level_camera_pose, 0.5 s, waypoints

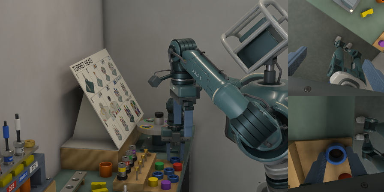R 115 659 1733, -1 100 0, 100 1 0, 39. L 102 377 1234, 0 100 0, -16 0 99, 110. Base. Camera 1670, 0 23 97, 100 1 0
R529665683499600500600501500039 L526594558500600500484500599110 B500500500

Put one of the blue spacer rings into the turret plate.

R525633715499600500600501500031
